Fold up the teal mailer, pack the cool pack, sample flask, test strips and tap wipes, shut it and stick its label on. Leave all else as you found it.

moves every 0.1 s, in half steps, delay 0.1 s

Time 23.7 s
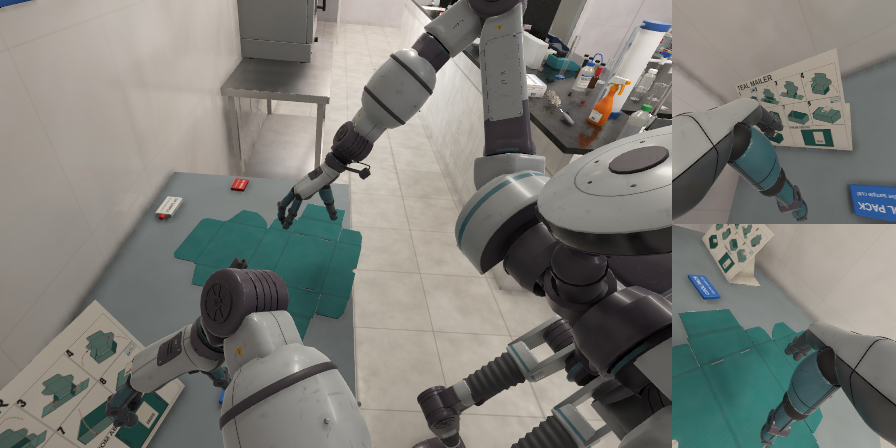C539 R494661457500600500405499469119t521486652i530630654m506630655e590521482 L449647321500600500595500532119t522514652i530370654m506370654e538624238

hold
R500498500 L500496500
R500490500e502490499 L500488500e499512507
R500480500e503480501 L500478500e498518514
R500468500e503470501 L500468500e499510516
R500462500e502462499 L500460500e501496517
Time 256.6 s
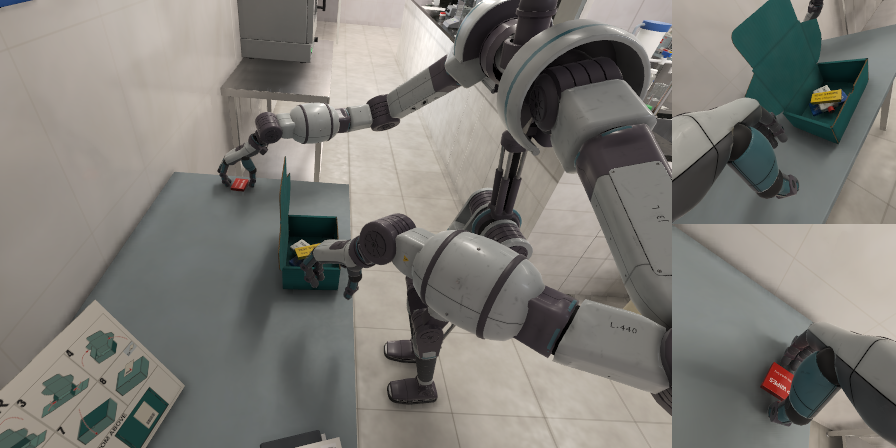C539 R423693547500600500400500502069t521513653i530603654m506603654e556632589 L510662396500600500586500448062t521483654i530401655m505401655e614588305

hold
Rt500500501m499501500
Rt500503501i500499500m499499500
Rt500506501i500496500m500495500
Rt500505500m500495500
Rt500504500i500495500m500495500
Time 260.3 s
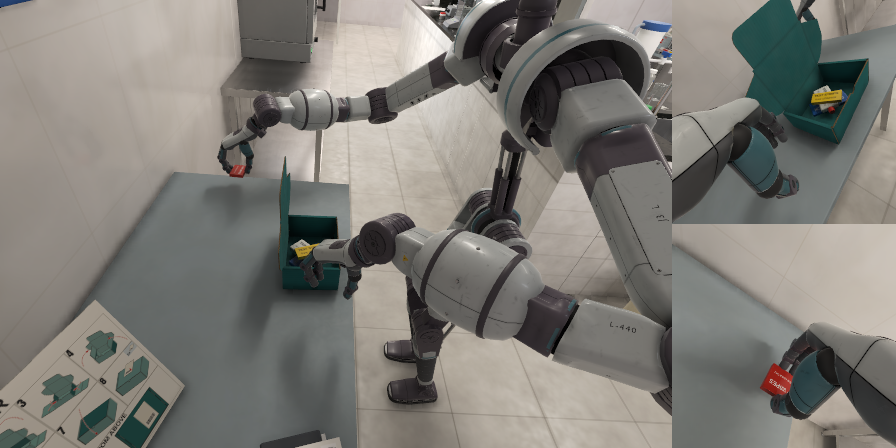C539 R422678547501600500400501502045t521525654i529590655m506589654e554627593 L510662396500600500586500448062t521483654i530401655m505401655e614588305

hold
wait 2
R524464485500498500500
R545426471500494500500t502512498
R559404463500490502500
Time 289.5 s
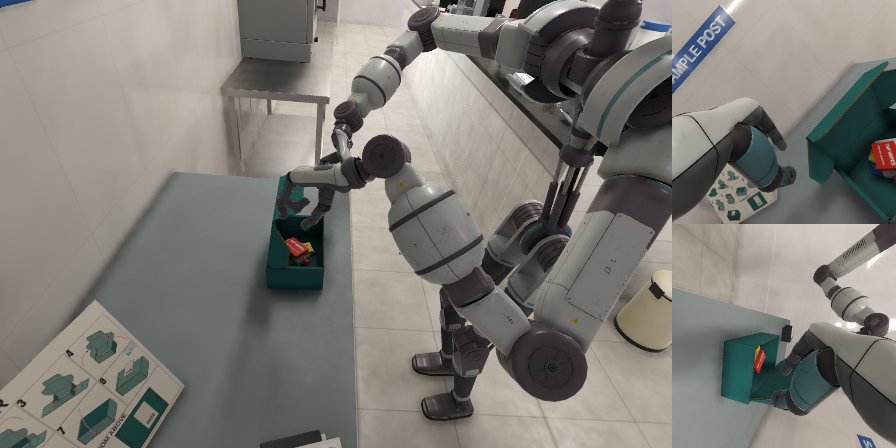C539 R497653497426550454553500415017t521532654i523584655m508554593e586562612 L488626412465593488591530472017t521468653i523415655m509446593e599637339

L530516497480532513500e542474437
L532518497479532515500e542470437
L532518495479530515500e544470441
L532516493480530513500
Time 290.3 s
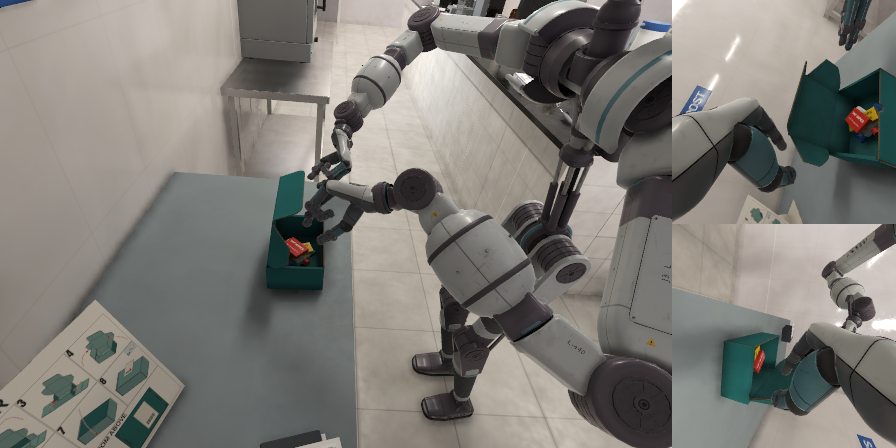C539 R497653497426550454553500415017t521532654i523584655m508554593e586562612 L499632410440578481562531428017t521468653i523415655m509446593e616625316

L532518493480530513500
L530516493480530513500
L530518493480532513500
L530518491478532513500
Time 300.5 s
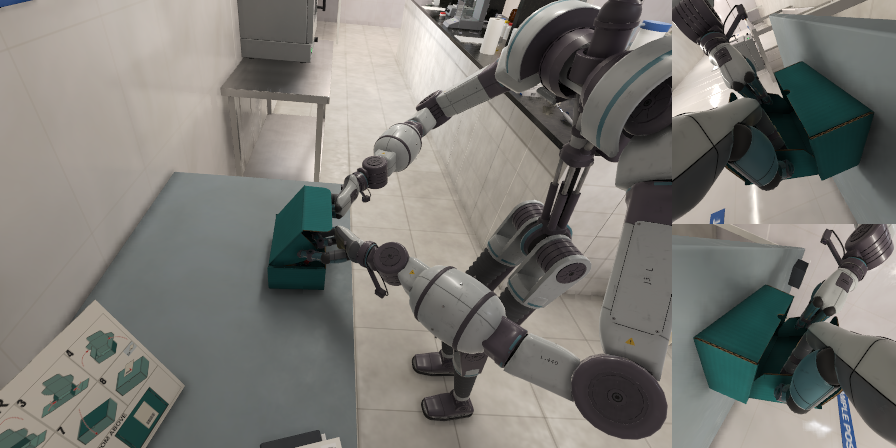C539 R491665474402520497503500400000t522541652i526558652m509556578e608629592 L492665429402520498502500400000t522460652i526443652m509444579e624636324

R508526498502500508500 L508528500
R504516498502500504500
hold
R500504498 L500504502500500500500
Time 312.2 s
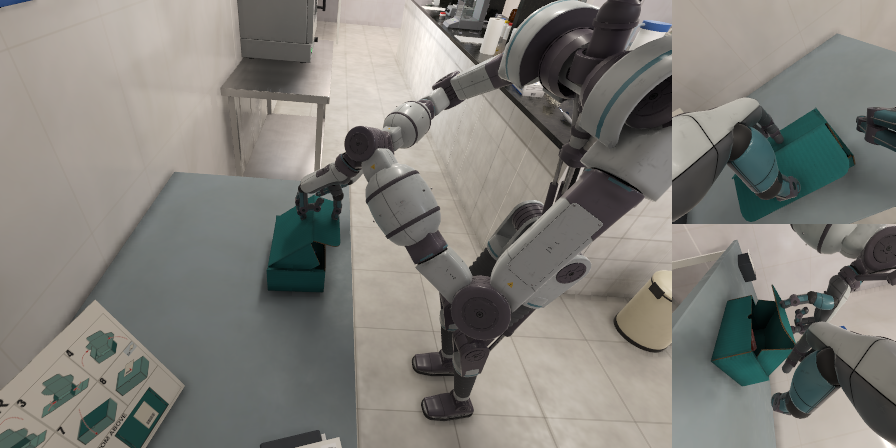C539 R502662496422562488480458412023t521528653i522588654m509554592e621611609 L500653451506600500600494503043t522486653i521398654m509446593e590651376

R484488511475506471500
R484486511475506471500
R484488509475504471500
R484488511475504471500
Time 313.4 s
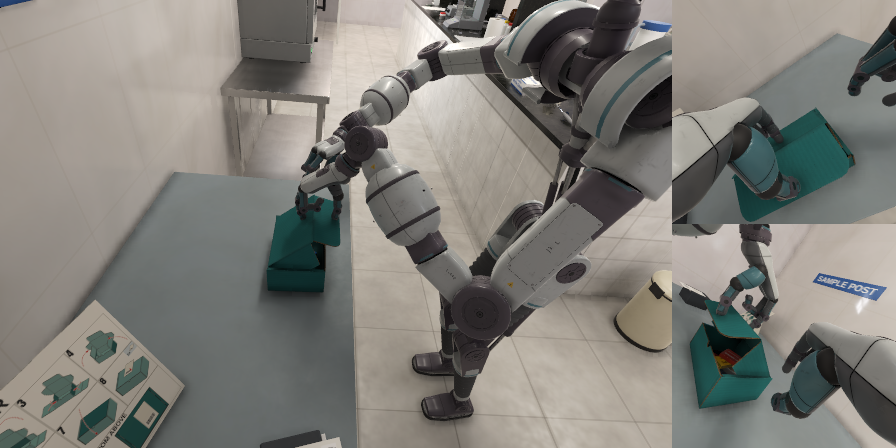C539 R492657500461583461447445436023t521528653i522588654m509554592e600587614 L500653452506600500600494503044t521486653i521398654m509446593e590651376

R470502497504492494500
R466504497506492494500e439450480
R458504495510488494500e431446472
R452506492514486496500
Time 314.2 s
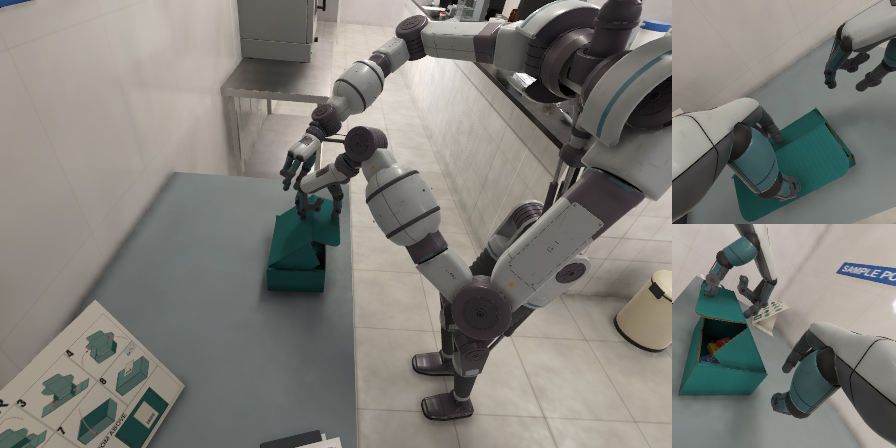C539 R476660497472590466455457422023t521528653i522588654m509554592e573567602 L500653452506600500600494503044t521486653i521398654m509446593e590651376

R403516473526472493500 Li501502500
R420520451524470495500
R452526422518466499500
R479532401512464502500
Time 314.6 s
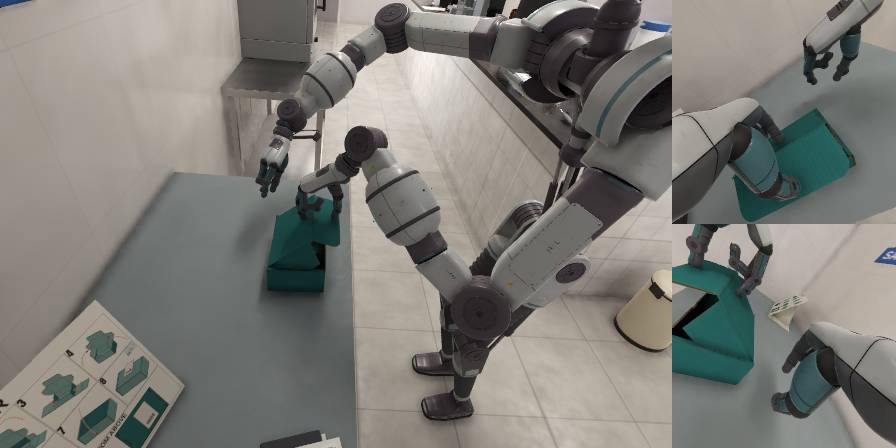C539 R458663492482596477471472408023t521528653i522588654m509554592e551558581 L499653451506600500600494503043t521486653i522399655m509446593e590651376

R491536392508464504500
R497536392506468504500
R507542392504476502500 Li500501500
R519546399502484500500
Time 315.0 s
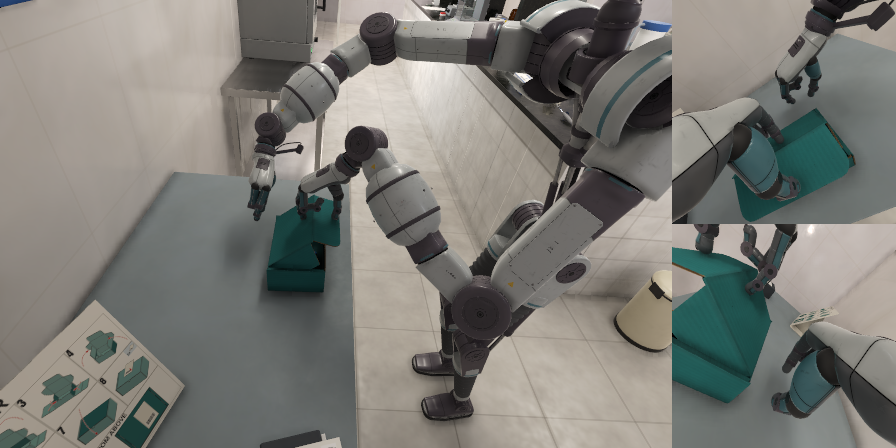C539 R455671471486597479496478403023t521528653i522588654m509554592e539564560 L500653451506600500600494503043t521486653i522398655m509446593e590651376

R533548403
R533540423
R519522459 Li499501499
hold
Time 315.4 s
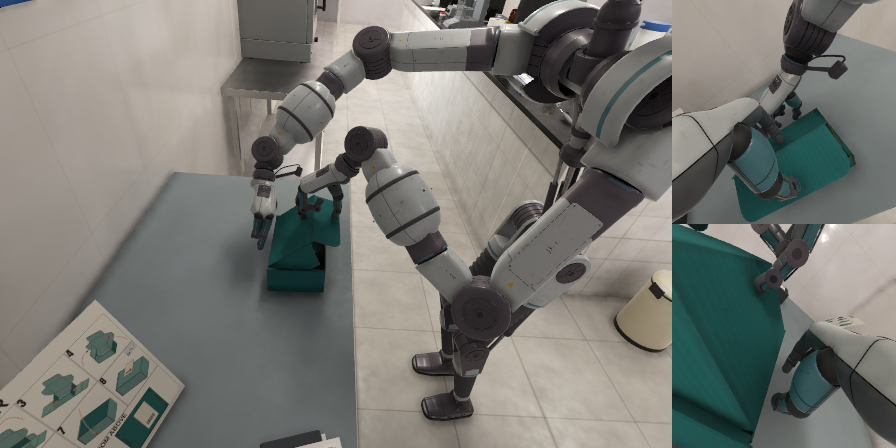C539 R460680451488597479503479402023t521528653i522588654m509554592e534571546 L500653451506600500600494503043t521486653i522399655m509446593e590651376

R500498502500500502500
hold
Li500500501
R502500500 L502502496500500506500t500497500i501501501
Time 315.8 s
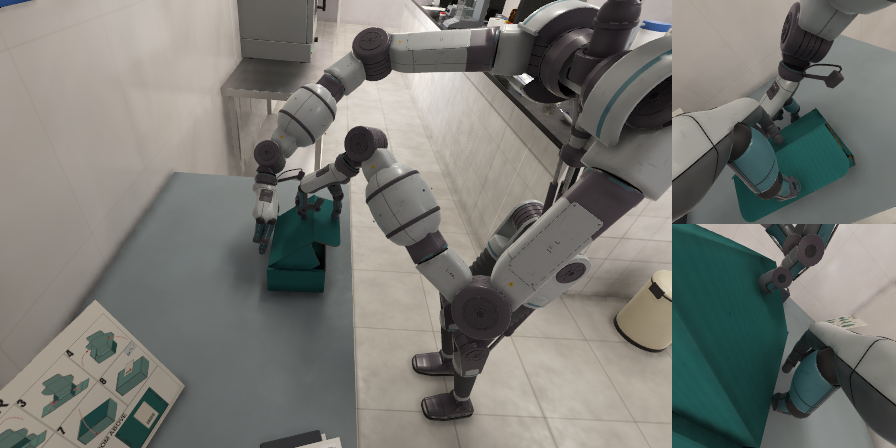C539 R461681450487597479503479402023t521528653i522588654m509554592e534571546 L500653452506600500600494503043t521486653i521399654m509446593e590651376

R510502500 L510506488499502518500t500494500
R516504503500502500500 L515510484499504528500t500491500i501500500
R518504503 L508512488501502530500t500489500
R516502501 L500512494501500528500t500496499i500506499m500500499
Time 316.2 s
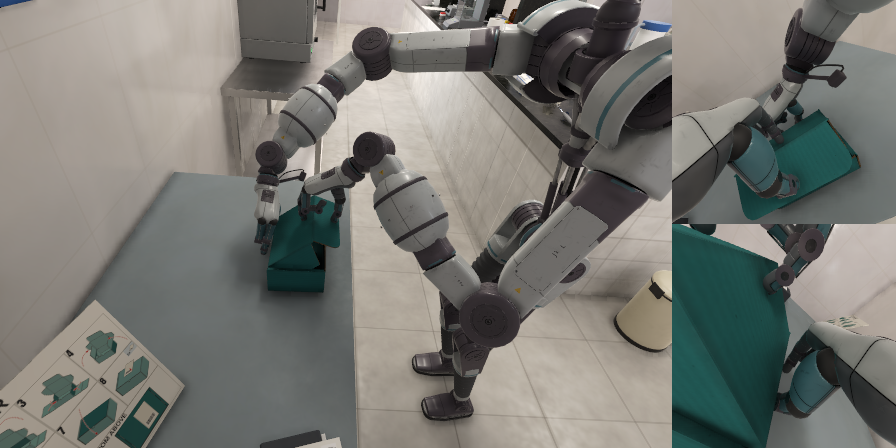C539 R462681450487597479502479402023t521528653i522588654m509554592e535571547 L500654450495600499600505501038t522481654i522399655m509446593e596653371

L496516500501500528500t500497499i500508499m500500498
L496516500499500530500t500497499i500508499m500500497
L498516500499500532500m500500497e545510471
L498516500501500536500t500495500i500504501
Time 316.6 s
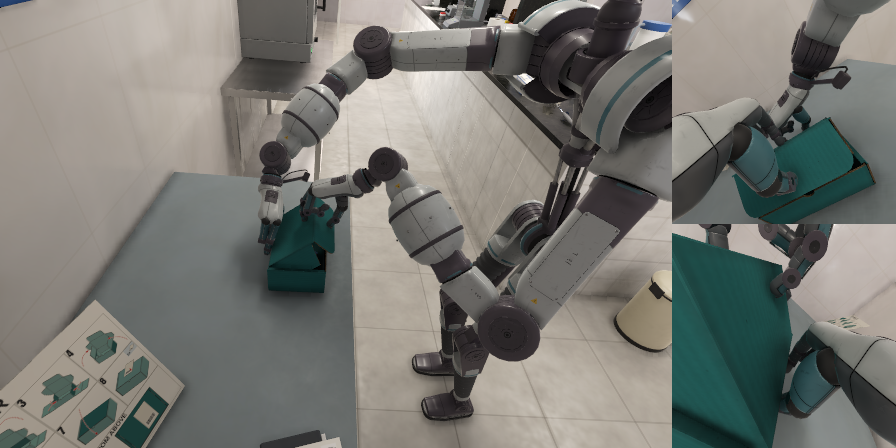C539 R464681451487597479502479402023t521528653i522588654m509554592e535570549 L499656449476597499597525501031t521477653i522405654m509445591e605655366

Rt501501500 L500516500501500538500t501495500
L498516500501500532500t501495500i501504500
Rt502501500 L492518500500502514500t501495499i501506499
L486522500500502500500t501495499
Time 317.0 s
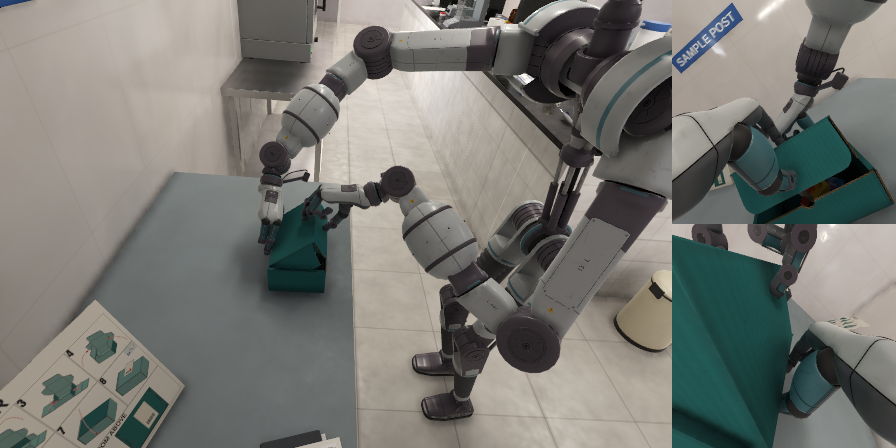C539 R464682451487597479502479402023t521528653i522588654m509554592e535570549 L498658449453588499588547501026t521474653i522408655m509445589e615658362

Ri500500501 L482522499500500494500
L484520499500500494500
hold
Lt501496500
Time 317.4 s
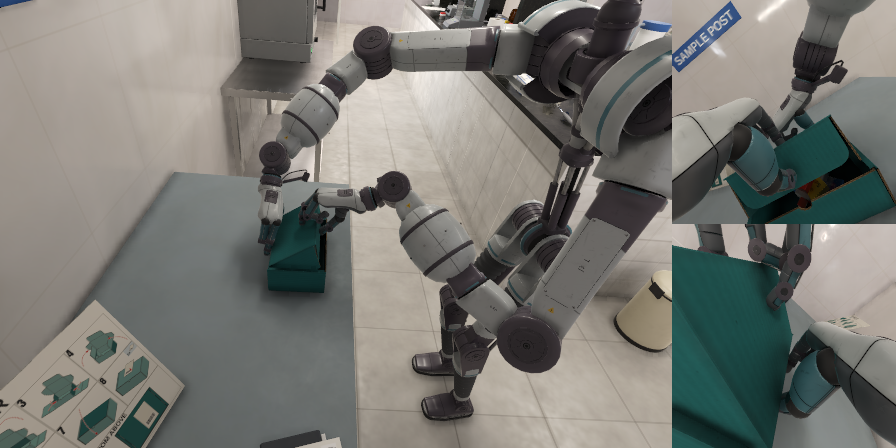C539 R464682451487597479502479402023t521528653i522589655m509554592e535570549 L496661449455589499589545501024t521473652i522411654m509446588e614657362

Ri500499499
Lt501495500
Ri500499499 L498510498
L504516496
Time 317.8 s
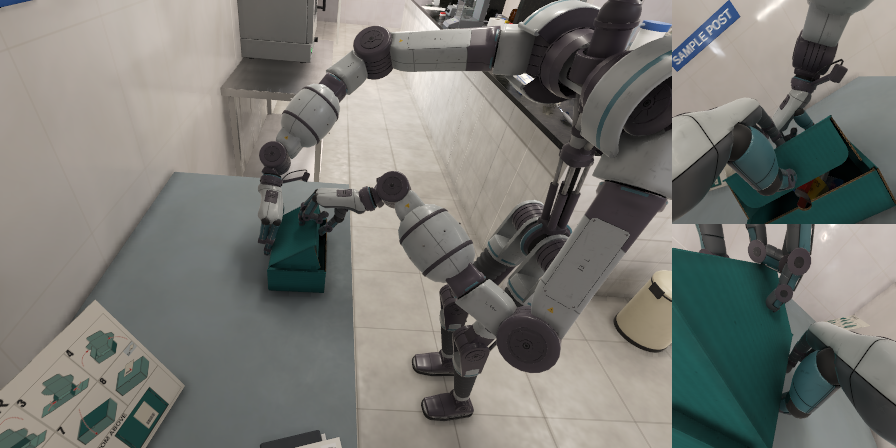C539 R464682451487597479502479402023t521528653i522588655m508554592e535570549 L496661449455589500589545501023t521473653i522411654m509446588e614657362

Rt502500500 L508524496500502502500
L512526496500502508500i500503500e525502483
L512522496500500502500
L506514496501500484500m500500499
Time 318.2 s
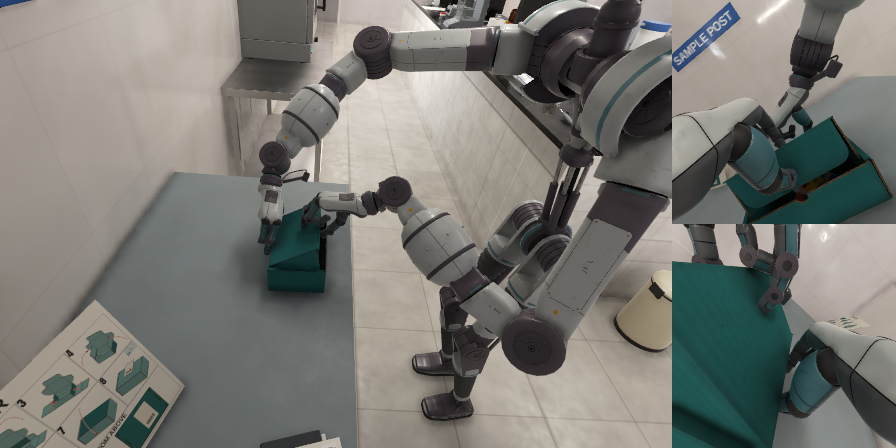C539 R464682451487597479502479402023t521528653i522588654m508554592e535570549 L498664449453588500588547500024t522473653i522411654m509445589e617658360

L496506498499500470500
L494504498499500464500
Ri500500501 L494508498499500462500
L496512498499500460500
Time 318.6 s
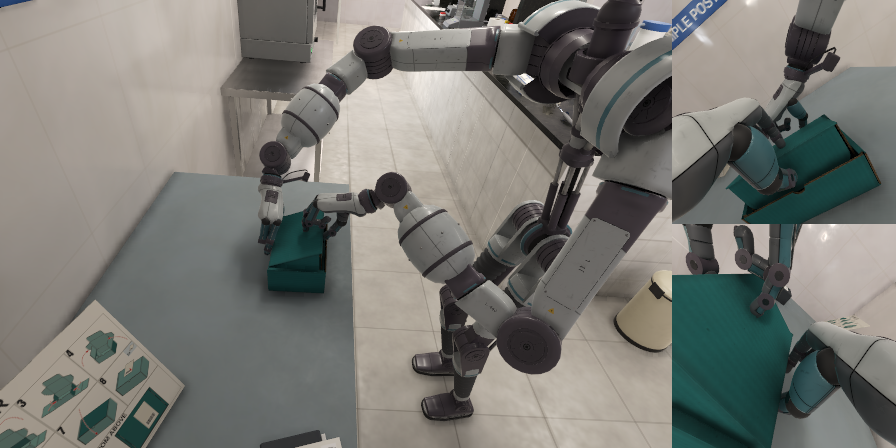C539 R464682450487597479502479402023t522528653i522588654m508554592e535570549 L499666449466594500594534499024t522473653i522411654m509445588e612657362

L498516498499498460500
L498518498499498460500e451486522
L498516498499500468500t500492499i501506500m500500499
L498506498499500482500i501507499m500500498
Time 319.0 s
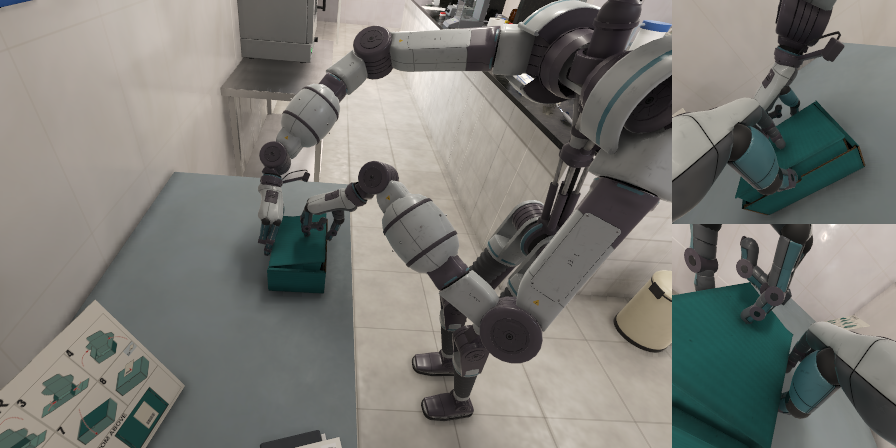C539 R464682450487597479502479402023t522528653i522589655m508554592e535570549 L500668449492600500600508500024t522473653i522411654m509446588e603655366

Rt500500501 L502504500t500494499i501504499
Lt500496500i500503500
Ri500500499 Lm500500499
Rt500501499 Li500502500m500500498
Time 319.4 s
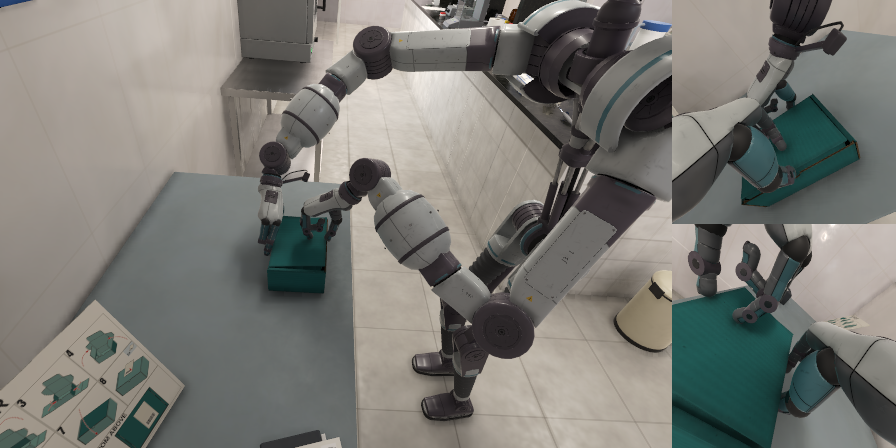C539 R464682451487597479502479402023t522527654i522588655m508554592e535570549 L501669449499600500600501500016t522467653i523416654m509446586e601654367

Ri500500499 L498502500500500498500t500501500i500499500m500500498
R490498500500502500500 L500504500500500494500t500502500
R478494499500504500500 L504508500500500490500t500503500i500497501m500500501
R480494499 L506512498500500488500m500500502
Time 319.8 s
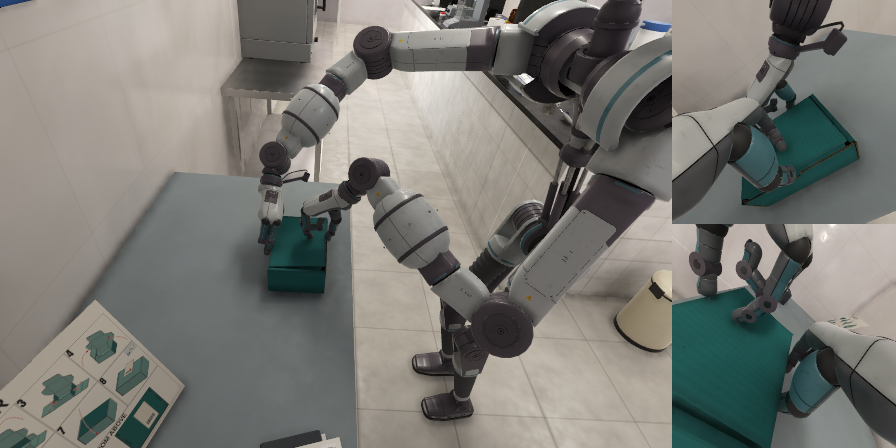C539 R464681451487597479502479402022t522528653i522588654m508554592e535570548 L500669449501600500600499500016t522467653i523417654m509446584e600653368

R490498500 L506514498500500486500t500504500i499496500m500499508
L506512500498500486500i499497500m500500507
L506512500498500488500i499497500m499500506
L504508500500500492500
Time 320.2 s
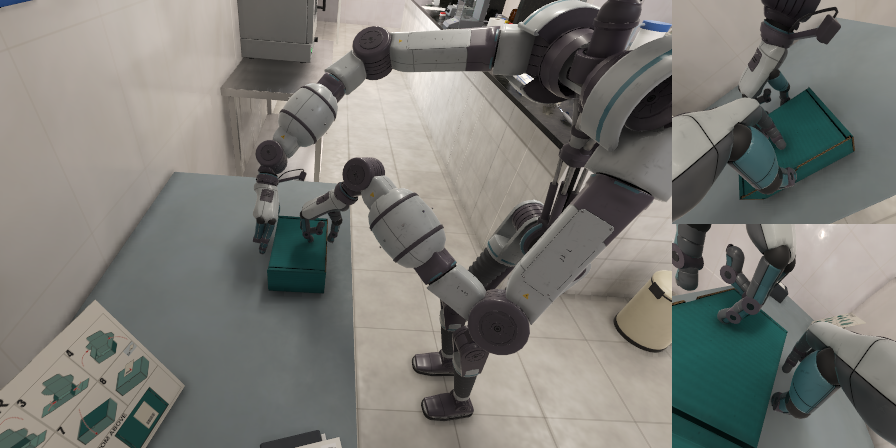C539 R461681450486597479500479402022t522528653i522588654m508554592e535570547 L502671448510600500600490500022t521471653i522412655m509445591e598653369

Lm500500501
Li500501500
hold
Li500502500
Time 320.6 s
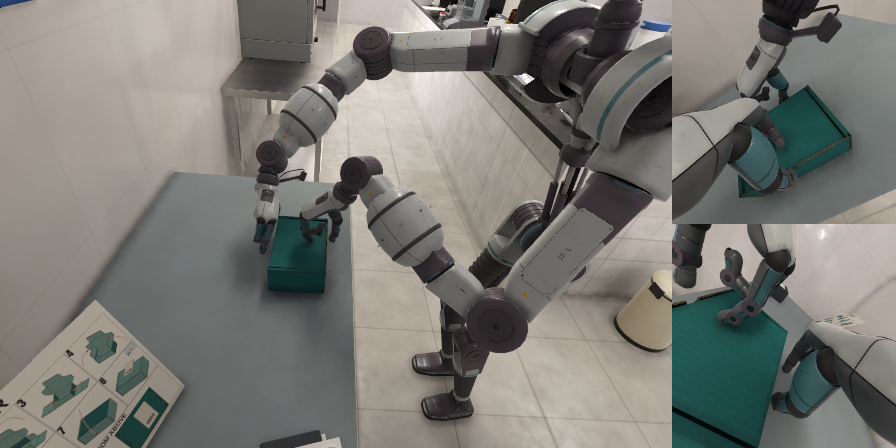C539 R461681450486597479500479402022t522528653i522588654m508554592e535571547 L502671449512599500599488500024t521472653i522410655m509446593e598653370

Li500502500
Re496490496 Li500503500
Re492478488
Re489470480
Re489468476 Li500504500
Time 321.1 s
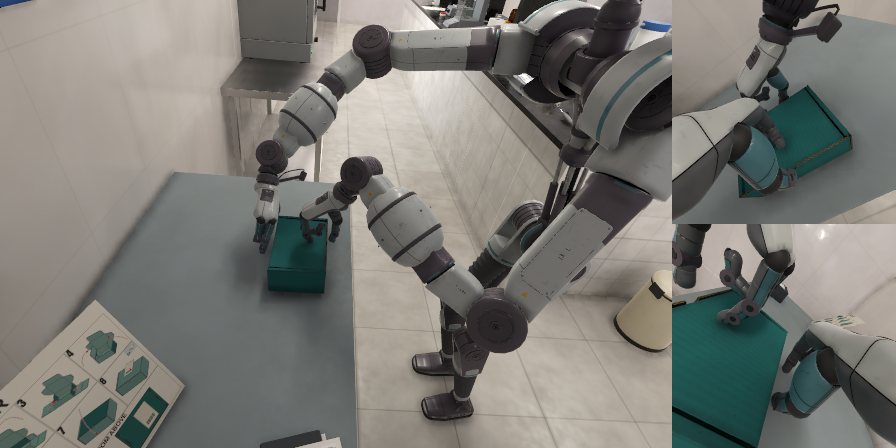C539 R461681450486597479500479402022t522528653i522588654m508554592e534569546 L502671449512599500599488500024t521472653i522410655m509446593e598653370

Re489468476
Re489468474 Li500504500
Re489468472 Li500504500
R500500500e489470470
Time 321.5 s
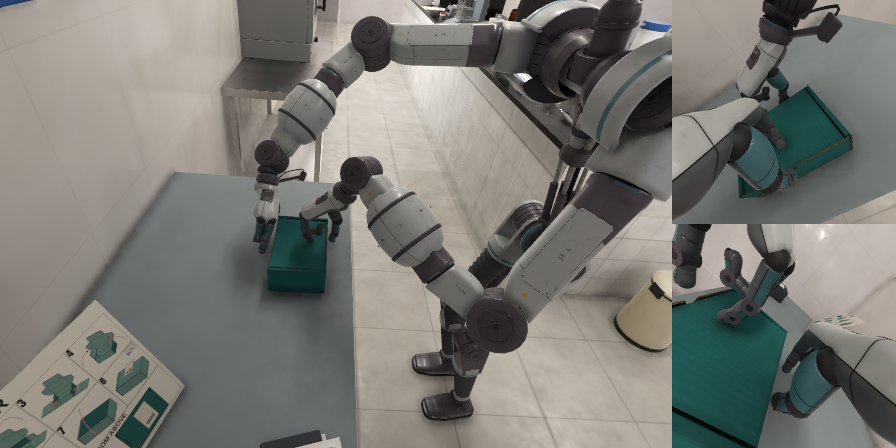C539 R461681450486597479500479402022t522528653i522588654m508554592e532562541 L502671449512599500599488500023t521472653i522411655m509446593e598653370

Re489470470
Li500504500
Li500505500
L502510500498500496500
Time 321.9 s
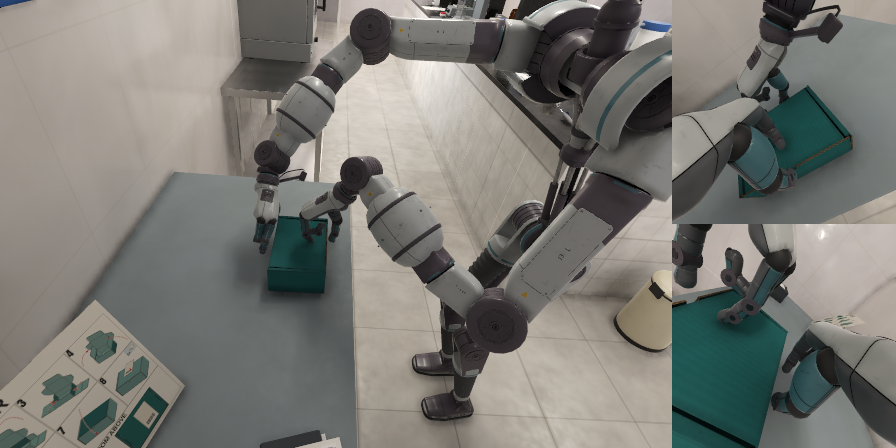C539 R461681450486597479500479402022t522528653i522588654m508554592e530557536 L502671448512599500599488500023t521472653i522411655m509446593e598653370

hold
Li500504499
R498500500 L504508500
R496472500 L506484494500504502500
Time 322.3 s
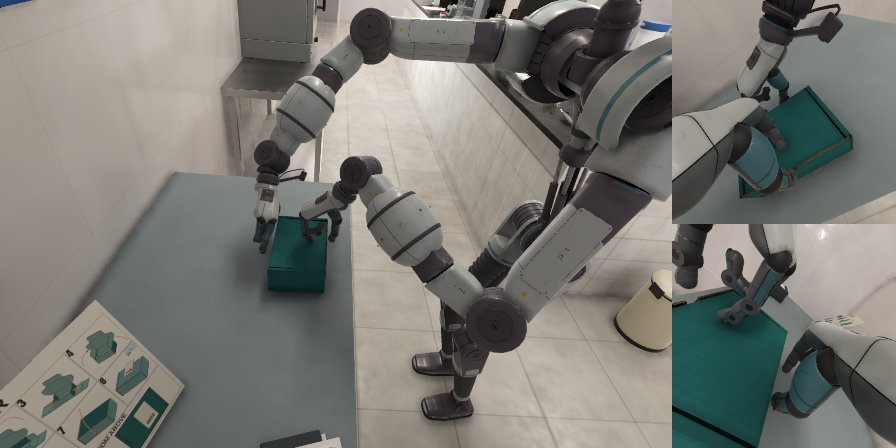C539 R461681450486597479500479402022t522528653i522588654m508554592e530557536 L502671448512599500599488500022t521472653i522412655m509446593e597653370

R496432502e507458530 L506448486502506512500i500502499
R500404512500506500500e516444557 L503434466503514518500i500499500
R513410526500510498500e524450573 L504456442504524514500i500497500
R533440545500518494500e529458585 L504484426504530510500
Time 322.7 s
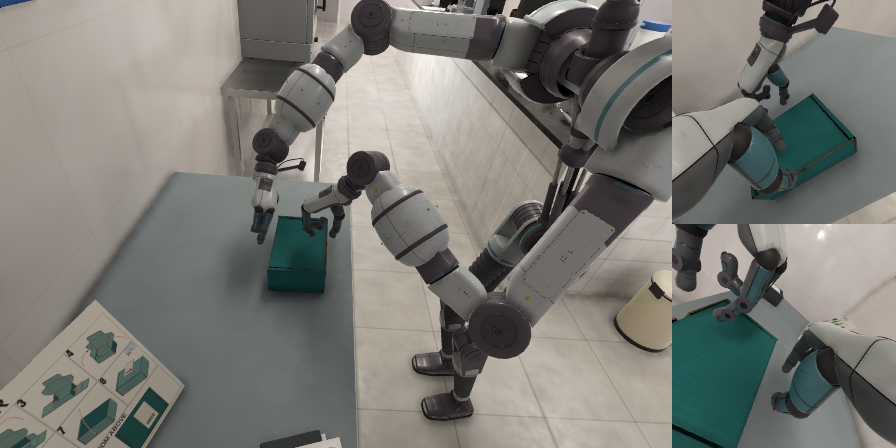C539 R460669451485597480499479402022t522528653i522588654m508554592e531549542 L502663445505600500600495495021t521472653i523415654m509446593e598652365

R542464563498528492500e537458593 L501490420504532512500
R550478578498534492500e545460594 L499488420506532512500
R553482582498534492500 L501486420506532512500
R553482582498532492500 L501484422506534512500
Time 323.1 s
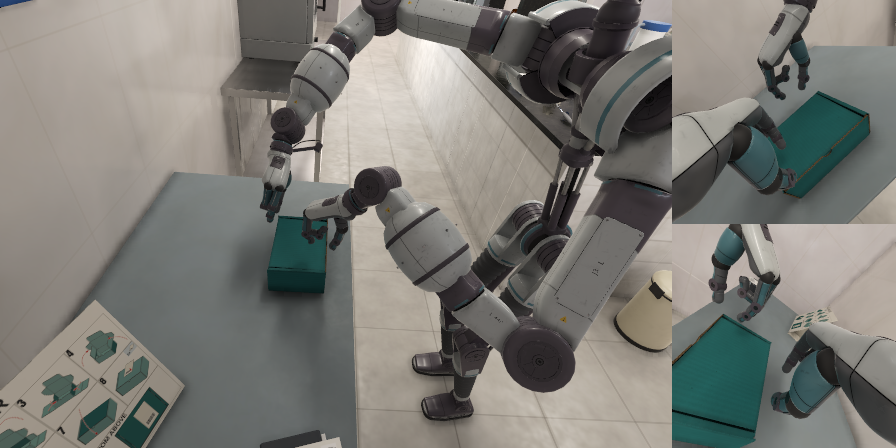C539 R468660463486597482480479404022t522528653i522588654m508554592e539540560 L503660430496600502596504473022t521472653i523413654m509446593e606646345

R555486580498534492500 L503490422506534510500
R553484580500534492500 L501490420506532510500
R551484580500534492500 L501490420506532510500
R551484580500532492500 L500492440504522508500
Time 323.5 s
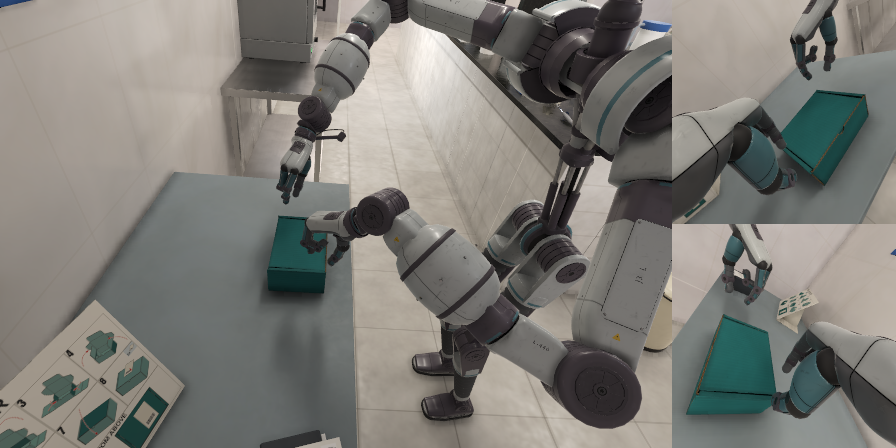C539 R480656480487598484456480412022t522528653i522588654m508554592e550534578 L503656414489599506587513452022t521472653i523413654m509446593e615635326

R551484580500532492500 L499496472504510504500
R538488557500524494500
R517496527
L498504500
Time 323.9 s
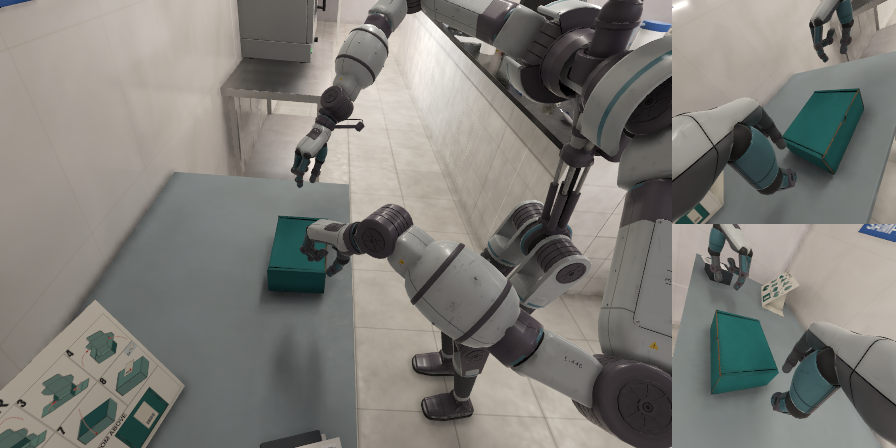C539 R490652495488598486438482424022t522528653i522588654m508554592e563530592 L503655407485598510580518443022t521472653i523413654m509446593e619628318

hold
hold
R500500500
hold
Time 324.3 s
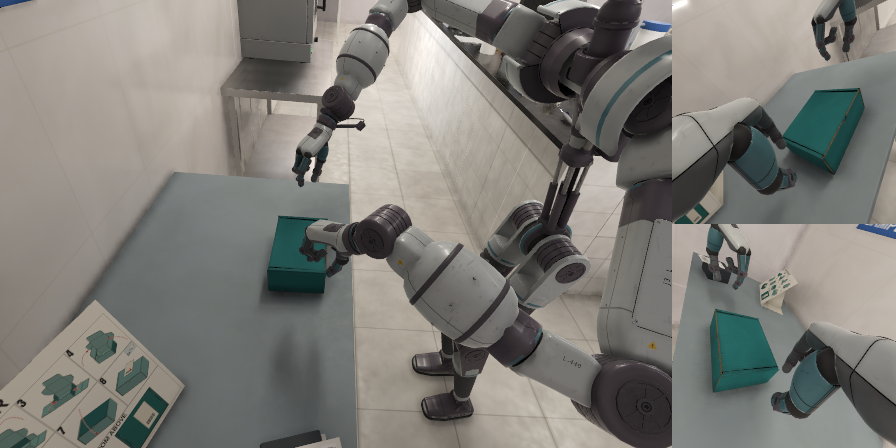C539 R490652495489598487437483424022t522528653i522588654m508554592e563529592 L502655406486598510581517443022t521472653i523413654m509446593e619629318

R502500504 L504498502
hold
hold
hold
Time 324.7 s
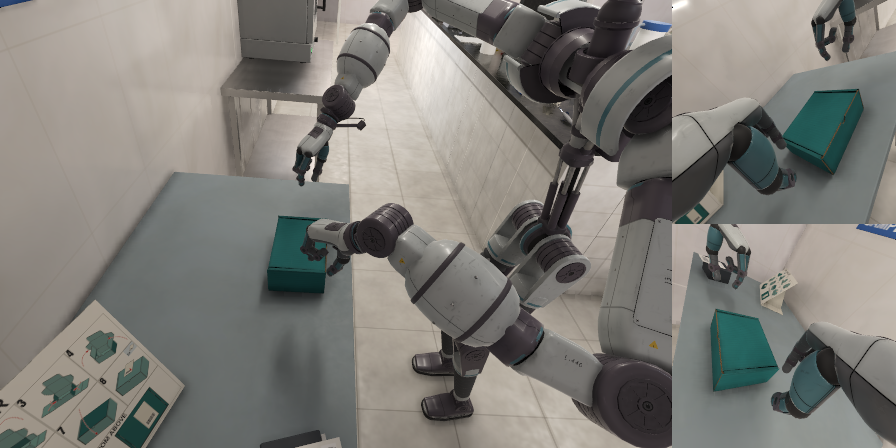C539 R490652496489598487437483424022t522528653i522588654m508554592e563529592 L503655407486598510581517443022t521472653i523413654m509446593e619628318

hold
hold
Re502506504
hold
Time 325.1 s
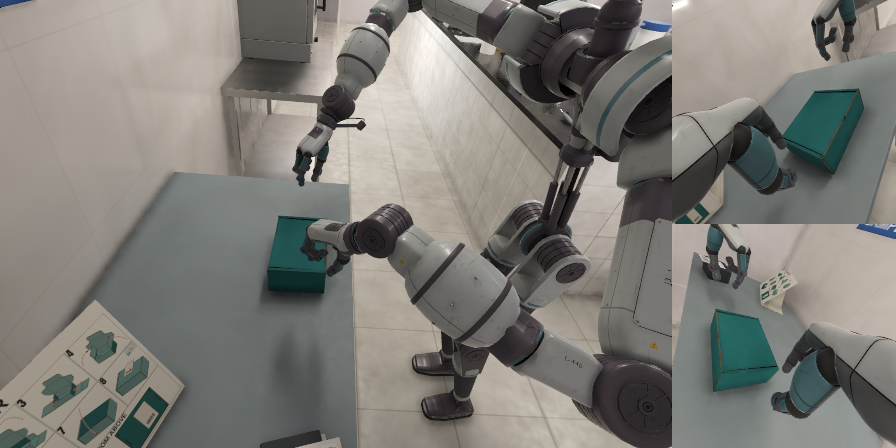C539 R490652496489598487437483424022t522528653i522588654m508554592e563529592 L503655407486598510581517443022t521472653i523413654m509446593e619628318

Re506512508
L500500500
Re508514510
Re508518512
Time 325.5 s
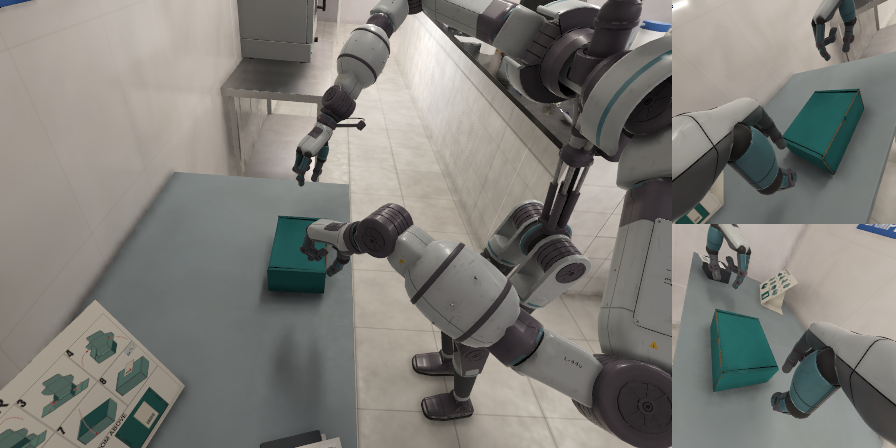C539 R490652496489598487437483424022t522528653i522588654m508554592e564530593 L503655407486598510581518443022t521472653i523413654m509446593e619628318

Re508520512
Re508518512
R500500500e510520512
Re512522514
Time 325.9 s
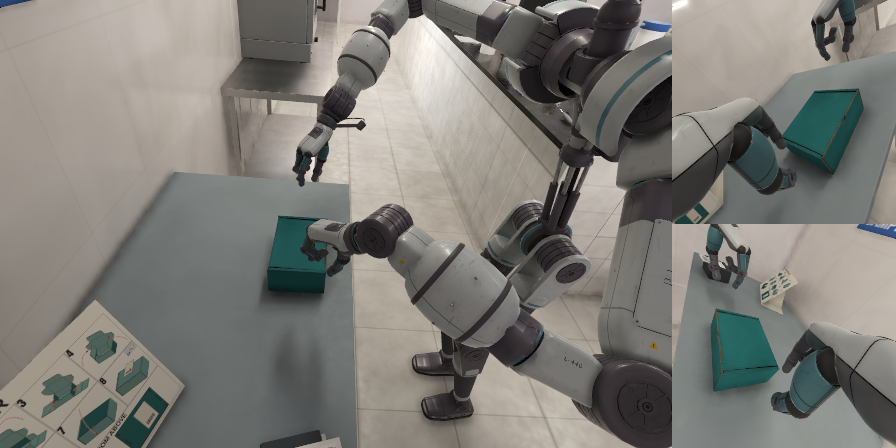C539 R490652496489598487437483424022t522528653i522588654m508554592e565534595 L503655407486598510581517443022t521472653i523413654m509446593e619629318

Re514526514
Re513532516
Re515536519
Re517542521
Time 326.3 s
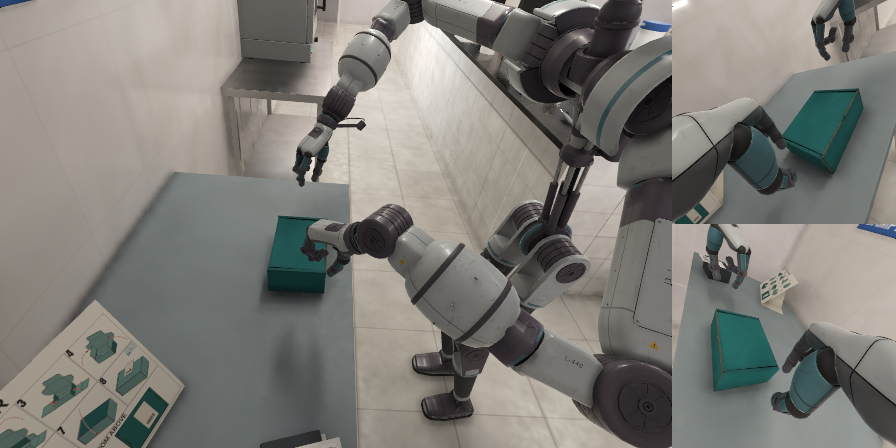C539 R490652496489599487437483424022t522528653i522588654m508554592e567539598 L503655407486598510581517443022t521472653i523413654m509446593e620628318

Re521546521
R500500500e523550521
Re523554519
R502504500e523558519
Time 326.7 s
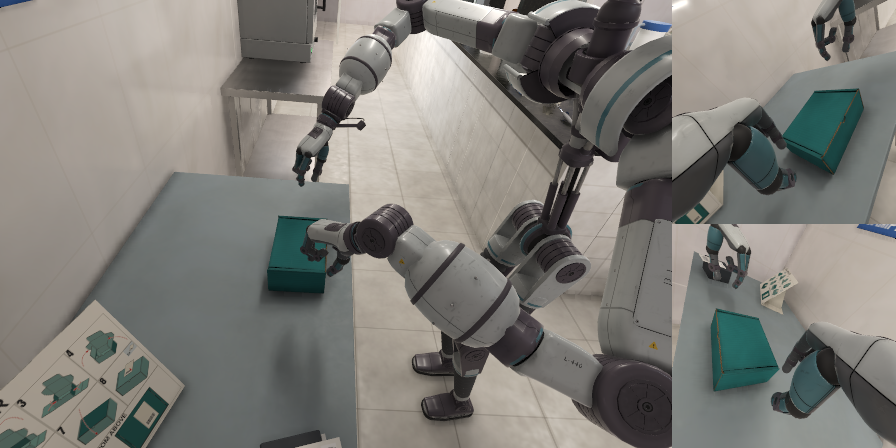C539 R490652496489599487437483424022t522528653i522588654m508554592e571548602 L503655407486598510581518443022t521472653i523413654m509446593e619628318

Re523558517
Re524556515
Re524556511
Re524556509
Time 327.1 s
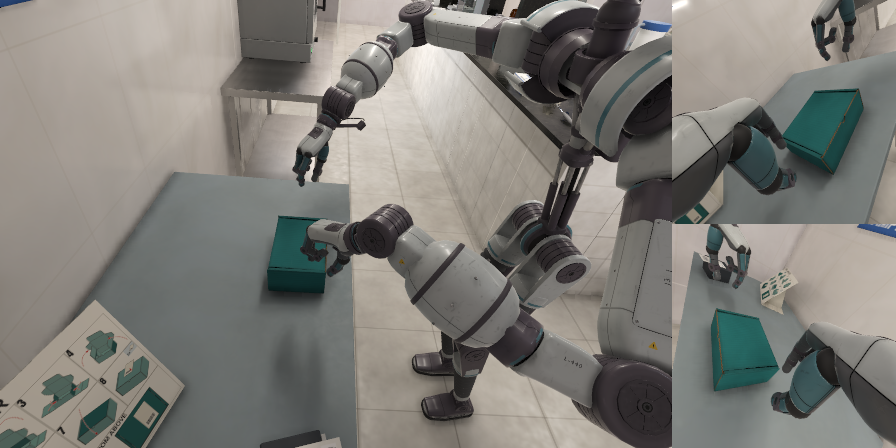C539 R490652496489599487437483424022t522528653i522588654m508554592e576559606 L503655407486598510581517443022t521472653i523413654m509446593e619629318

Re524556507
Re522558505
Re522556503
Re520554501
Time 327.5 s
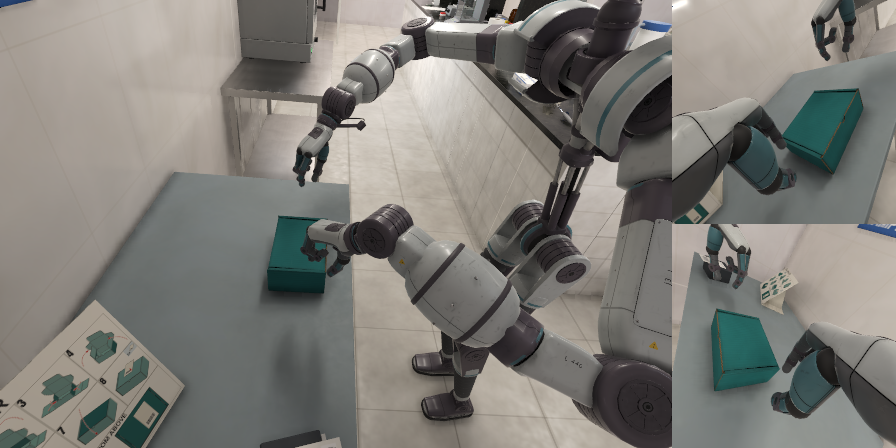C539 R490652496489599487437483424022t522528653i522588654m508554592e581571607 L503655407486598510581517443022t521472653i523413654m509446593e620629318

Re516540501
hold
hold
hold
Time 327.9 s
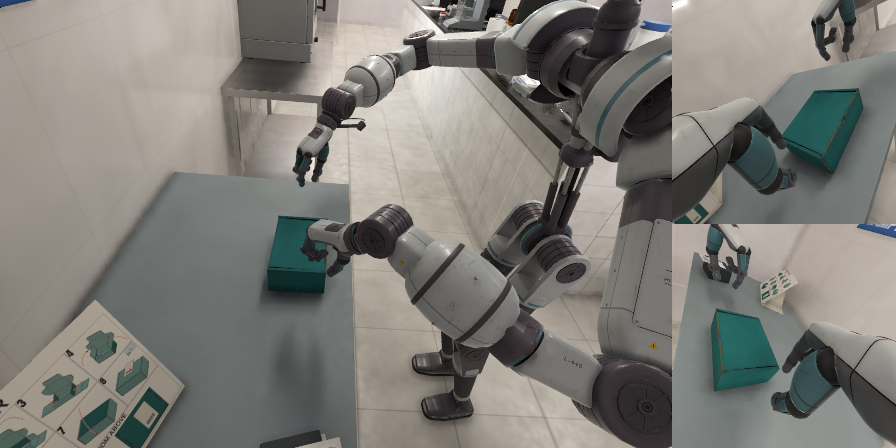C539 R490652496489599487437483424022t522528653i522588654m508554592e584578608 L503655407486598510581517443022t521472653i523413654m509446593e619629318

hold
hold
Lt500502501i500496501m500500502
Lt500512502i500484502m499499516
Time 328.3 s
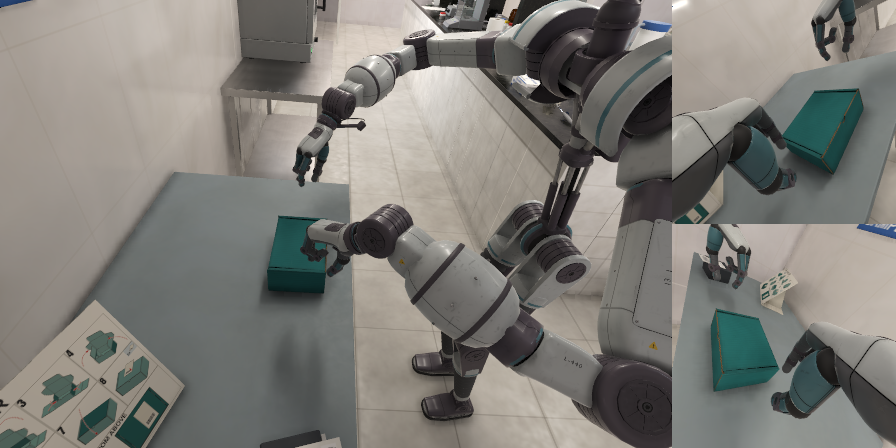C539 R490652496489598487437483424022t522528653i522588654m508554592e584578608 L503655407486598510581517443023t521472653i523412654m509446593e619629318

Lt500526502i502471502m497480544
Lt501530500i506466499m496440556
Lt500528497i507476496m498430539
Lt500517496m500456514
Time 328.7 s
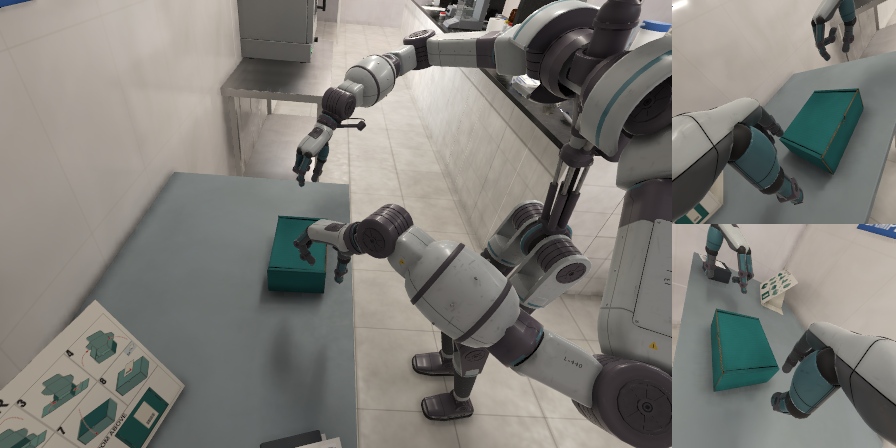C539 R490652496489598487437483424022t522528653i522588654m508554592e584578608 L503655407486598510581517443089t522502655i527377656m505407650e619629318

Lm501477500
hold
Lt500501500
Lm500498500
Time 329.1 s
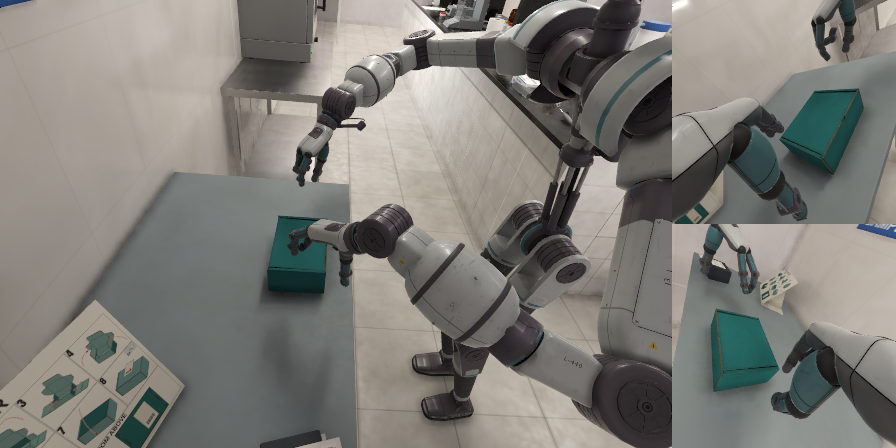C539 R490652496489598487437483424022t522528653i522588654m508554592e584578608 L503655407486598510581517443119t521514652i530375655m506371654e619629318

hold
hold
L513500458502490504500t500498501i500499500m500503500
L527498415504480510500t500495501i500502499m500506500
L537498391506474514500t500492501i500506499m500509500
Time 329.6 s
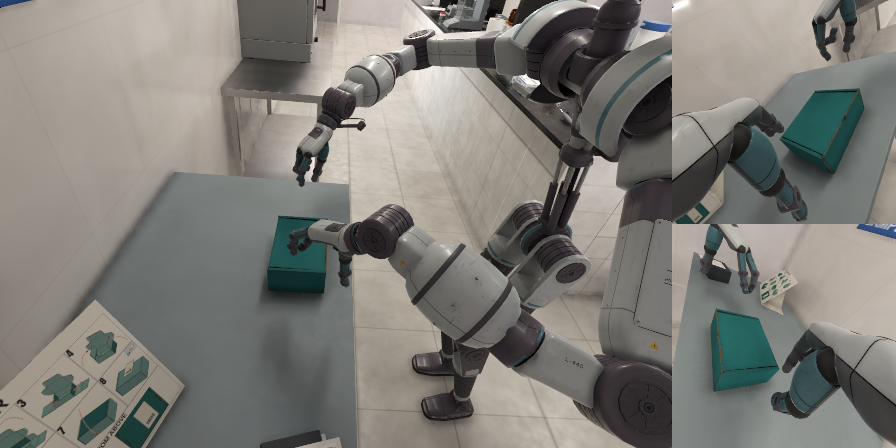C539 R490652497489598487437483424022t522528653i522588654m508554592e584578608 L503655404485598510582518445119t521513652i530375655m506370654e622628316

L538498391508474514500t500490501i500509499m500510500
L535500393508474512500t500489501i500509500m500510500
L533500395506472512500i500510500m500510500
L533500395502472514500i500510500m500511500
